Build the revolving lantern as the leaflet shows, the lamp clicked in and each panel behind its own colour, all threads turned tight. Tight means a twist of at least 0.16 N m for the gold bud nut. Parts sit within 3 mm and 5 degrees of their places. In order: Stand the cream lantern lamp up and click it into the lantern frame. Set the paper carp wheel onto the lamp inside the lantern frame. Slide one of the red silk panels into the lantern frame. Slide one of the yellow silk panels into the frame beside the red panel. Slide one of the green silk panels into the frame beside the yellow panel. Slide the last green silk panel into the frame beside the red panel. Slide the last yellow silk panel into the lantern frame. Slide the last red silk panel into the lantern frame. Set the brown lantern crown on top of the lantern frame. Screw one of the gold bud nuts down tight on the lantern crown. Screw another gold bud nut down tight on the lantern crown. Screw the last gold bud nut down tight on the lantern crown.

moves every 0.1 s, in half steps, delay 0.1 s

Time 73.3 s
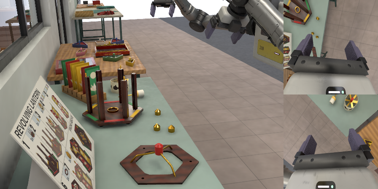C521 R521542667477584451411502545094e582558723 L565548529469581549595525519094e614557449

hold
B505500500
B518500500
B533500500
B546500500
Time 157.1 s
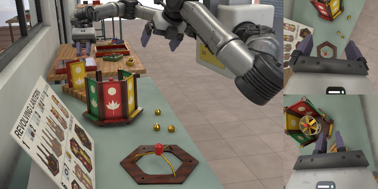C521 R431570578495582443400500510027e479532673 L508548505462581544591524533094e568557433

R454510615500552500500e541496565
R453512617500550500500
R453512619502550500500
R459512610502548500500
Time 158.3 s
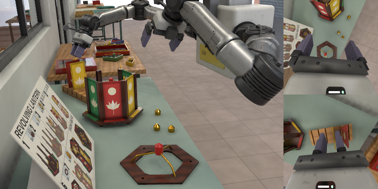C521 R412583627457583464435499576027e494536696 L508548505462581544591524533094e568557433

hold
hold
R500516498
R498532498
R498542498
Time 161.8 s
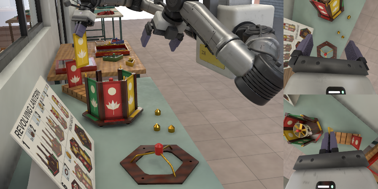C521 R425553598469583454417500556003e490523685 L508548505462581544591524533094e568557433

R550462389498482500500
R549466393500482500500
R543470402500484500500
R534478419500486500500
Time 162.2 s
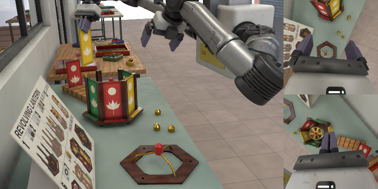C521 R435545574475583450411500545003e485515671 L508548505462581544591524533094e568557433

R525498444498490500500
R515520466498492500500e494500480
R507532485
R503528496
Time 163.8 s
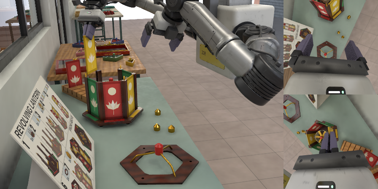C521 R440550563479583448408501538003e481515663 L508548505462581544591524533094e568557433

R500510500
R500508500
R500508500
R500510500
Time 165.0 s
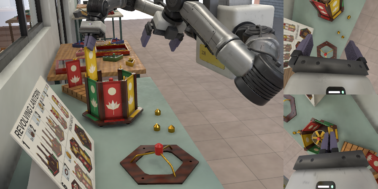C521 R441563563479583448408501538003e480520663 L508548505462581544591524533094e568557433

R500580500
R500578500
R500576500
R500564500
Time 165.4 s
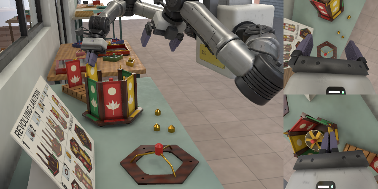C521 R441581563479583448408501538003e477526663 L508548505462581544591524533094e568557433

R500550500
R500536500
R500524500
R500512500e500496498
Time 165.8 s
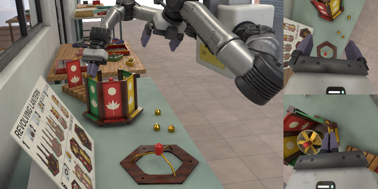C521 R441591563479583448408501538003e475531662 L508548505462581544591524533094e568557433

Re501494496
hold
hold
R500500500500500500524
hold
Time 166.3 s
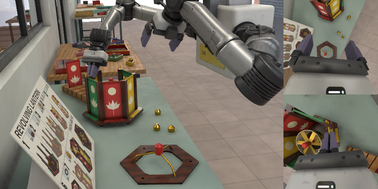C521 R441592563479583448408501538003e475531662 L508548505462581544591524533094e568557433

hold
hold
hold
hold
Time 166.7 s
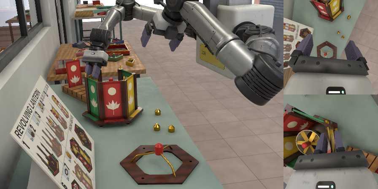C521 R441592563479583448408501538027e475531662 L508548505462581544591524533094e568557433

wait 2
R500478500
R500454502
R497434507500502502500
R491432517502506500500
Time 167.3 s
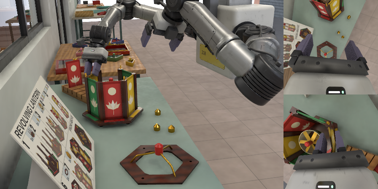C521 R441587563479583448408501538027e476529663 L508548505462581544591524533094e568557433

R481442537502510500500
R470462560500514500500
R457484586500518500500e526500558
R448496604500518500500e528508564
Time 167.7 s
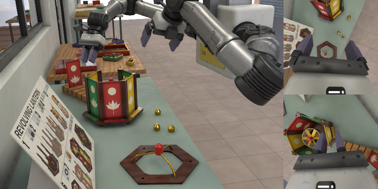C521 R437575571475583450411500545027e480525669 L508548505462581544591525533094e568557433

R444502613500518500500e530514565
R443502615500520500500
R444502613500520500500
R444502613500520500500
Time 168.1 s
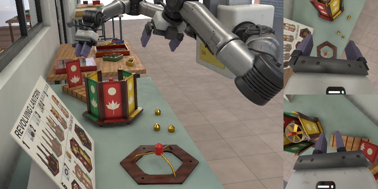C521 R425574595468583454418500557027e486528683 L508548505462581544591524533094e568557433

R444502613502520498500
R444502612502520498500e521512530
R448502604500518500500e516510523
R454504591500516502500e513512519
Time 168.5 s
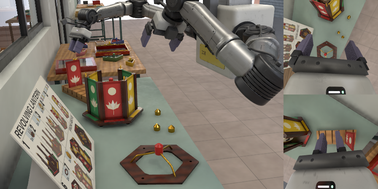C521 R412575620462583460427500569027e491532692 L508548505462581544591524533094e568557433

R467520565502512500500
R480534539502510500500
R491536517
R499532504
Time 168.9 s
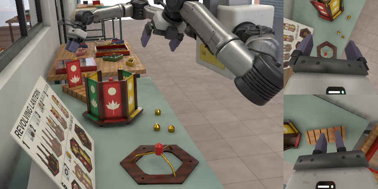C521 R405579635458583464434500575027e493535695 L508548505462581544591524533094e568557433

R500518500
R500506500
hold
hold
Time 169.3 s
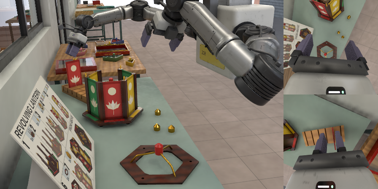C521 R405583635458583464435500576027e493537695 L508548505462581544591524533094e568557433

hold
R500516500
R500532500
R500542500
R500542500
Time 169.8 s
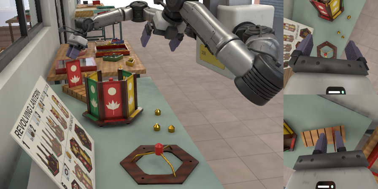C521 R404587635458583464435500576027e493538695 L508548505462581544591524533094e568557433

R500534500
R500524500
R500512500
hold
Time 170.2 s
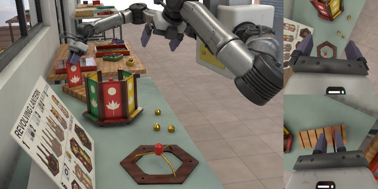C521 R405594635458583464435500576027e492541695 L508548505462581544591524533094e568557433

hold
R500500500500500500473
hold
hold
hold
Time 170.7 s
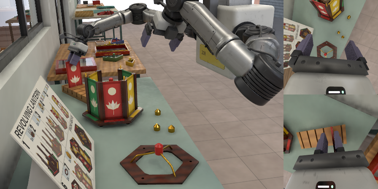C521 R405594635458583464435500576017e492541695 L508548505462581544591524533094e568557433

hold
hold
hold
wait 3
R500480500
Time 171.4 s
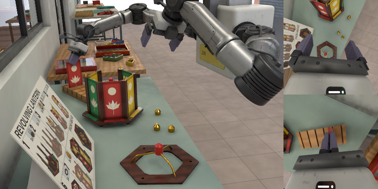C521 R405594635458583464435500576003e492541695 L508548505462581544591524533094e568557433

R500456500
R500432498500504500500e508470501
R503416494500508500500e508462500
R513402484500512500500e507458497
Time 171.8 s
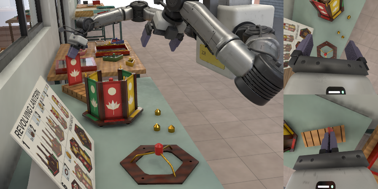C521 R405584635457583465436500577003e493538695 L508548505462581544591524533094e568557433

R526396472500518498500e509454496
R542404453500522500500e509452494
R553418437500524500500e507452487
R565438427500522500500e503452482
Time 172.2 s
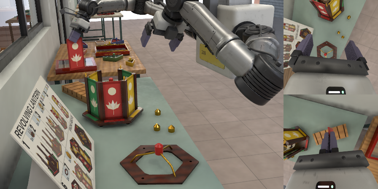C521 R412562627452583471448500585003e495528694 L508548505462581544591524533094e568557433

R572454420500520500500
R575464415498520500500
R576468413498520498500
R576468413500520498500e491444449
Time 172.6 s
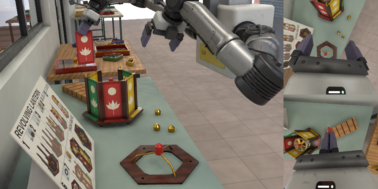C521 R427552610448583479462500592003e495518690 L508548505462581544591524533094e568557433

R575468415500520500500e493438440
R575470415500520500500e494440434
R573470416498518498500e495442428
R565474427498516498500
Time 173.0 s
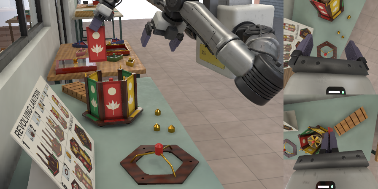C521 R444545591446583487476500597003e493506677 L508548505462581544591524533094e568557433

R554484441500514500500
R538504458500510500500
R523524476500508500500
R508532489
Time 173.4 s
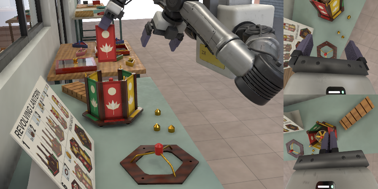C521 R454544580445583492485500599003e493497664 L508548505462581544591524533094e568557433

R503528496
R500516500
hold
hold
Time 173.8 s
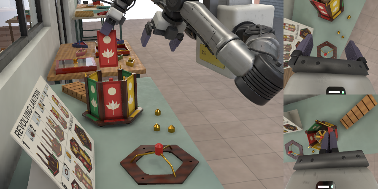C521 R455549579445583493487500599003e491498662 L508548505462581544591524533094e568557433

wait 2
R500502500
R500504500
R500506500
R500508500
R500508500
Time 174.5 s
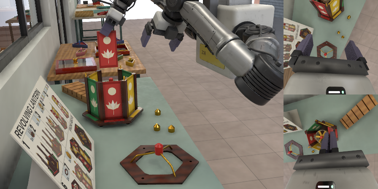C521 R455550579445583493487500599003e491499662 L508548505462581544591524533094e568557433

R500508500
R502510500
R502510500
R500508500e500498498
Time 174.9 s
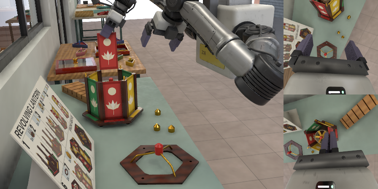C521 R455552579445583493487500599003e490499662 L508548505462581544591524533094e568557433

R498508500e501498496
R500506500
R500504500
hold
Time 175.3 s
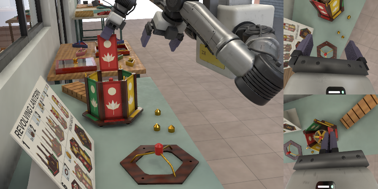C521 R455553579445583493487500599003e490499662 L508548505462581544591524533094e568557433

hold
R500518500
R500540500
R500560500
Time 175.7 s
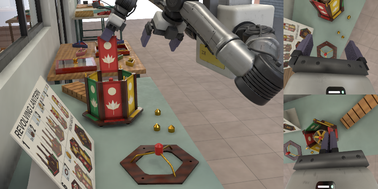C521 R455556579445583493487500599003e490500662 L508548505462581544591524533094e568557433

R500572500e480526490
R500578500e478528486
R500580500e476532485
R500580500e474536485
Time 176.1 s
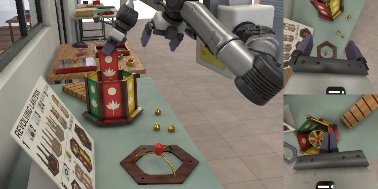C521 R455572579445583493487500599003e485506660 L508548505462581544591524533094e568557433

R500576500e474536485
R500564500e478534488
R500550500e484526489
R500536500
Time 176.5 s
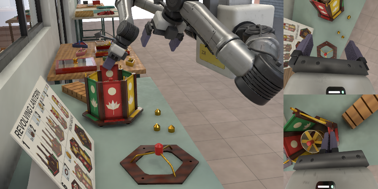C521 R455587579445583493487500599003e480513656 L508548505462581544591524533094e568557433

R502524500
R502512500
hold
hold
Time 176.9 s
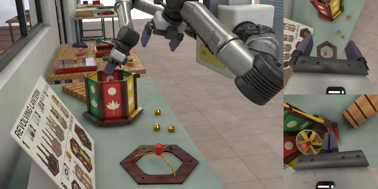C521 R456592579445583493487500599003e478516655 L508548505462581544591524533094e568557433

R498500500500500500524
hold
hold
hold
hold
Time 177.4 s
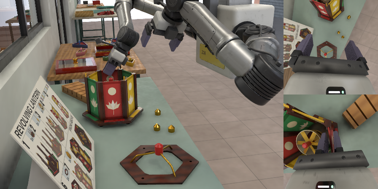C521 R455592579445583493487500599022e478516655 L508548505462581544591524533094e568557433

hold
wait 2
R500480500 L499510482500494500460
R500460500 L500520457500486498460
R502442500500498498500e520468514 L499532433503464496460
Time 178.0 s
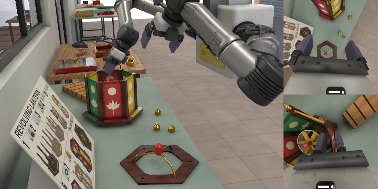C521 R455589579445583493487500599027e479516655 L508550502461581543590524536094e570558432

R503430505500496498500e526460521 L496542414503442493460
R503414519500492498500e536460544 L496546406505430493465
R505408538501488496500e545468565 L496548406505426493500
R509414559501484496500e551482587 L497554410507424493500
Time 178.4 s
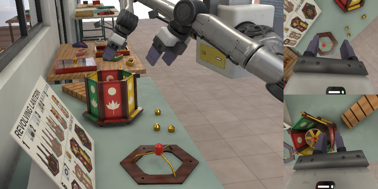C521 R456572581447584490482500598027e484508661 L507559484449582526567518572058e587559429

R510428573501484496500 L498560416507424495500
R510448573501488496500 L498564426509426498500
R508464563500492498500 L498568435509424498500
R506478544 L501574443509424498500
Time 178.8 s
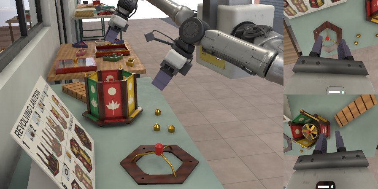C521 R458558596450585485472501596027e495507681 L506572466444583501518511598046e599559428

R503488529502498500500 L501580453508424500500
R501494515 L501586464510426502500
L501592474509428504500
L503590482506436503500
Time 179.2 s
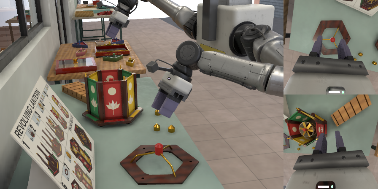C521 R459556602450585485470500595027e499510689 L507590457451584477463503593046e601563429

L502580490504452503500
L501560496504472503500
L500538500
L502518500
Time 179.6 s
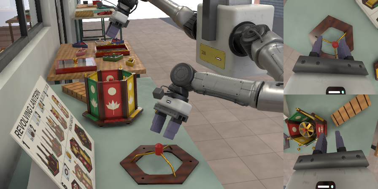C521 R459556602450585485470500595027e499510688 L507606455458584466437500577046e597570430

hold
hold
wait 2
L490498510
L482498521e471510503
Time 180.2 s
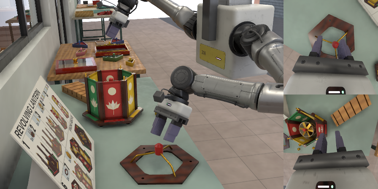C521 R459556602450585485470500596027e499510688 L507607455458584466437500577046e598571430

L479500525e467510504
L484500519
L492500511
hold
